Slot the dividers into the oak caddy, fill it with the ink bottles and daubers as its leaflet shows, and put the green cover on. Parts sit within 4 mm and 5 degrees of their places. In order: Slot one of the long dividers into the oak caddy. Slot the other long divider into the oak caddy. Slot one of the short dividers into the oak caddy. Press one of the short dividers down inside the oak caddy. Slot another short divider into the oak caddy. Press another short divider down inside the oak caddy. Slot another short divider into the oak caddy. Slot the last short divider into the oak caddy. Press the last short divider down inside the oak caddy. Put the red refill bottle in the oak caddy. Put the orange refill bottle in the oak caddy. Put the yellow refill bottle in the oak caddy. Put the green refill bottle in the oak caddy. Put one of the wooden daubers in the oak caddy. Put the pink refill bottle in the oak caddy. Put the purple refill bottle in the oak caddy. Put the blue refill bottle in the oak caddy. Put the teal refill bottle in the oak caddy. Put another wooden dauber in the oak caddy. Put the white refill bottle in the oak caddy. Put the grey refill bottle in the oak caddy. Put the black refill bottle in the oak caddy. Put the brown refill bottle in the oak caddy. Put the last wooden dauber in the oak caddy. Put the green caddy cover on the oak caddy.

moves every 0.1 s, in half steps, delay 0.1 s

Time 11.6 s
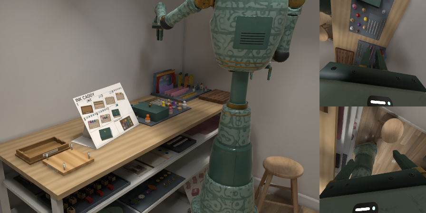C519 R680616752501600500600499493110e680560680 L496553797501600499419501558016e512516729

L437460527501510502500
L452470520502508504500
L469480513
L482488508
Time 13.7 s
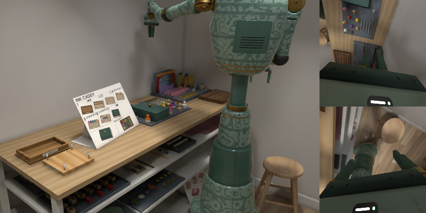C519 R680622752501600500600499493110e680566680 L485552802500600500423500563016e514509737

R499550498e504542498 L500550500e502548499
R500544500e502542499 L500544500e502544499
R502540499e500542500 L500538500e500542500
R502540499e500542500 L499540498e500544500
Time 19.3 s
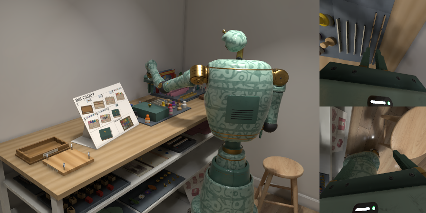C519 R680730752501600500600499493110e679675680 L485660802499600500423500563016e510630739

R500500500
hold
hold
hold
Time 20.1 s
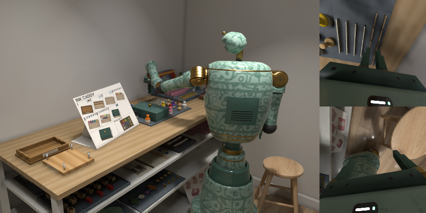C519 R681730752501600500600499493110e679676680 L485661802500600500423500563016e506629737

Le471466482
Le473464483
Le477462486
Le479464487
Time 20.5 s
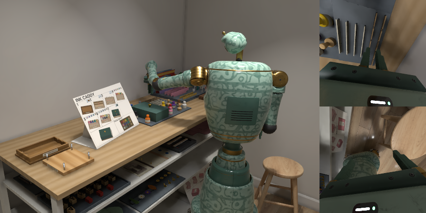C519 R680730752501600500600499493110e679676680 L485660802499600500423500563016e500622733

Le483464490
Le485466491
L500500500e488466492
Le490468496
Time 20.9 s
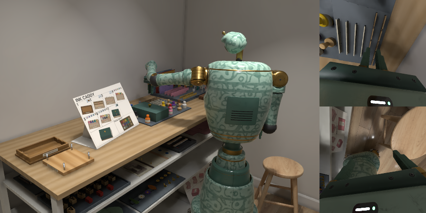C519 R680730752501600500600499493110e679676680 L485660802499600500422500563016e495612731

Le492470497
hold
L501498497
hold
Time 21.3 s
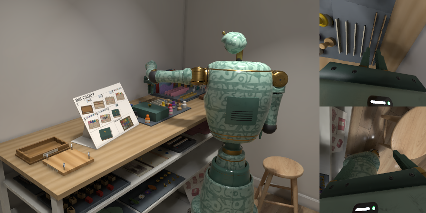C519 R680730752501600500600499493110e679676680 L485660802500600500422500563016e494608730

hold
hold
L499510503
L495522509
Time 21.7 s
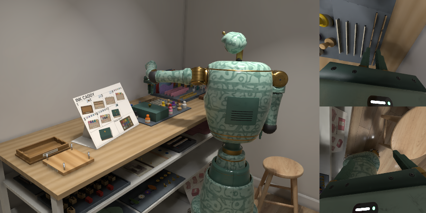C519 R680730752501600500600499493110e679676680 L484661802500600500422500563016e494609730

L493538514499500498500
L493548518
L492552517
L492550512
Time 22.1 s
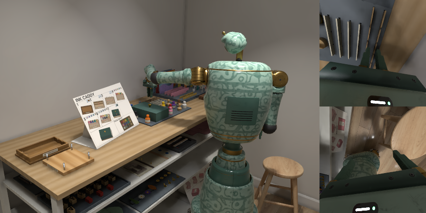C519 R680730752501600500600499493110e679676680 L483671805501600499422501563016e498613735

L496538506
L499524503
L500510500
L500502500500498500500
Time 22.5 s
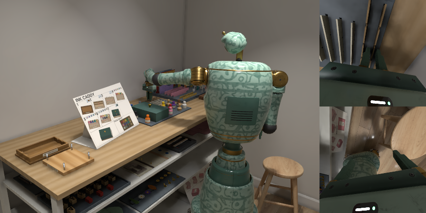C519 R680730752501600500600499493110e679676680 L482677806501600499422501563016e500615737

hold
L502498499500500500484
hold
hold
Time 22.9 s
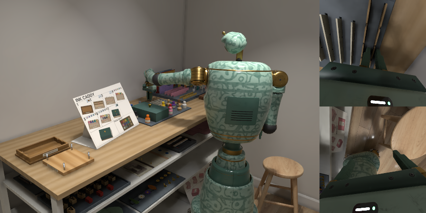C519 R680730752501600500600499493110e679676680 L482677806501600499422501563002e500615737

hold
hold
L500490500
L499478498
L498460496
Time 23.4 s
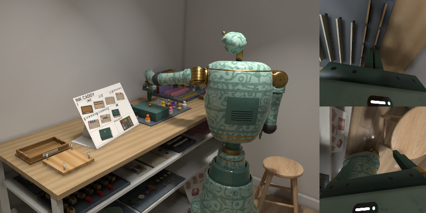C519 R680730752501600500600499493110e679676680 L482676806501600499422501563002e500614737

L492448492e488472492
L472442479500502500500
L450442465500504500500
L431454451500506500500
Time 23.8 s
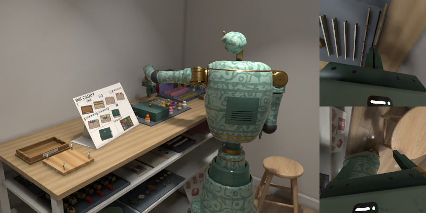C519 R681730752501600500600499493110e679676680 L478665803500600500423500564002e496609733

L422466440500506500500
L419482432500506500500
L420490430500506500500
L423500426500506500500
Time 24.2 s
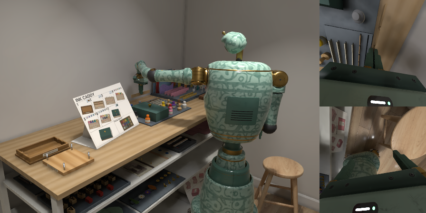C519 R680730752501600500600499493110e679676680 L464659792501600500425500567002e492606726

L426506423500506500500
L430510417501506502500
L434508413501506502500
L442500410500508500500
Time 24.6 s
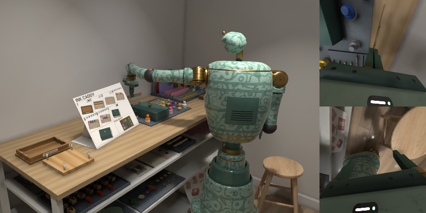C519 R680730752501600500600499493110e679676680 L446660773500600500429500570002e486603712

L448488409500508500500
L455468410500508500500
L462452412499508498500
L469438418499508498500
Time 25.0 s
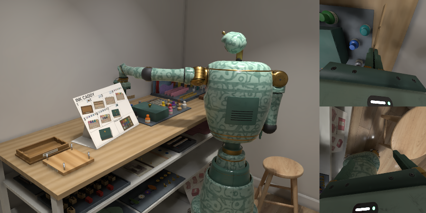C519 R680730752501600500600499493110e679676680 L435656754500600501434499575002e483595699

L473428422499508498500
L479424431501508497500e501474461
L480420432501508497500e500482470
L482422438501508497500
